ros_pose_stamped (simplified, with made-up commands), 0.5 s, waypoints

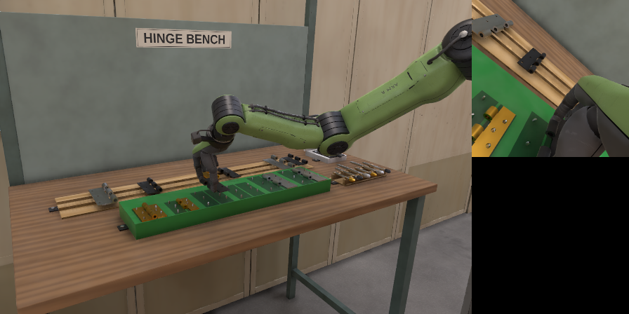R 473 -571 85, -9 -1 -100, -6 -100 1, 33, tips 14 14 124, 13 79 125, 6 45 63, -10 43 55. Base. Camera 934 205 431, -55 -78 -29, -82 57 2
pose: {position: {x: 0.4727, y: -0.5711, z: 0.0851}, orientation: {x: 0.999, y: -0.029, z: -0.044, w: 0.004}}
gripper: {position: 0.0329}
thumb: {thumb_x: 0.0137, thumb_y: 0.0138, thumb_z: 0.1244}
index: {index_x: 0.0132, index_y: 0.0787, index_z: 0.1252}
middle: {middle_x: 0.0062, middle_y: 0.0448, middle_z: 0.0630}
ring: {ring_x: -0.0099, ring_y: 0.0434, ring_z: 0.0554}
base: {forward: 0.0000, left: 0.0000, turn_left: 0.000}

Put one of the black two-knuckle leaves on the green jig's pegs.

pose: {position: {x: 0.4683, y: -0.5715, z: 0.0762}, orientation: {x: 0.998, y: -0.029, z: -0.054, w: 0.004}}
gripper: {position: 0.0177}
thumb: {thumb_x: 0.0161, thumb_y: 0.0508, thumb_z: 0.1144}
index: {index_x: 0.0189, index_y: 0.0434, index_z: 0.1147}
middle: {middle_x: 0.0062, middle_y: 0.0448, middle_z: 0.0629}
ring: {ring_x: -0.0099, ring_y: 0.0435, ring_z: 0.0553}
